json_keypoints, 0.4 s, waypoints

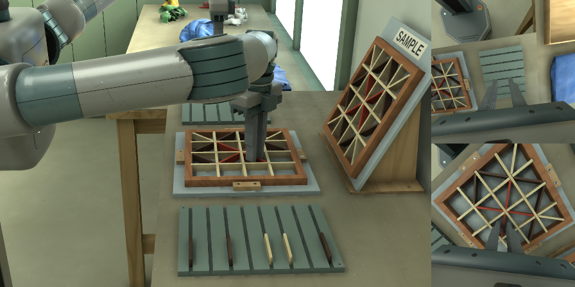R 600 11 26, 0 0 -100, 71 71 0, 18. L 530 371 156, 0 0 -100, 0 100 0, 30. Camera 455 -1127 602, 4 90 -43, 100 -4 0
{"right": {"points": [600.1, 11.6, 145.8, 586.7, -2.0, 25.8, 613.5, 24.7, 25.7]}, "left": {"points": [529.6, 371.6, 275.9, 529.9, 396.4, 155.9, 529.9, 346.3, 156.0]}}

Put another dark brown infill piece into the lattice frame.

{"right": {"points": [611.4, -30.4, 175.4, 596.6, -42.3, 55.4, 625.8, -18.3, 55.4]}, "left": {"points": [530.0, 371.7, 275.4, 530.2, 396.6, 155.4, 530.2, 346.5, 155.4]}}
